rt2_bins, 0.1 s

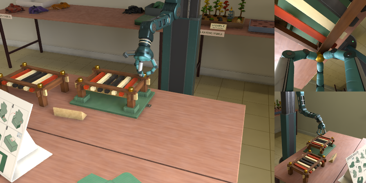R 469 -56 868, 0 1 -100, -100 -2 0, 20, tips 0 -18 135, 16 9 137, -16 9 136. Base. Camera 1688 378 1466, -82 -32 -47, -36 93 0

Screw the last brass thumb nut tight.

0 128 128 128 128 128 128 246 128 122 133 134 132 137 122 132 136 128 128 128
